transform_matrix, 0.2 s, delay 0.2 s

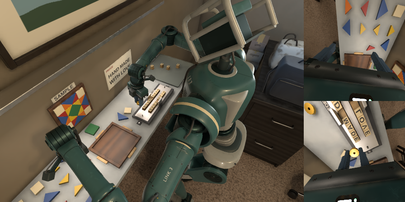R 377 53 87, 1 0 -100, -96 30 -1, 27. L 335 484 164, 1 0 -100, 99 -16 1, 110. Base. Camera -19 585 802, 35 -59 -73, -87 -50 -1
right matrix: -0.295 -0.955 0.007 0.377 -0.955 0.295 -0.003 0.053 0.000 -0.007 -1.000 0.087; gripper: 0.027
left matrix: 0.160 0.987 0.009 0.335 0.987 -0.160 0.002 0.484 0.003 0.008 -1.000 0.164; gripper: 0.110
base: 0.000 0.000 0.000

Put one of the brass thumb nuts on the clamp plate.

right matrix: -0.173 -0.985 0.002 0.338 -0.985 0.173 0.002 0.083 -0.003 -0.002 -1.000 0.083; gripper: 0.014
left matrix: 0.160 0.987 0.009 0.335 0.987 -0.160 0.002 0.484 0.003 0.009 -1.000 0.164
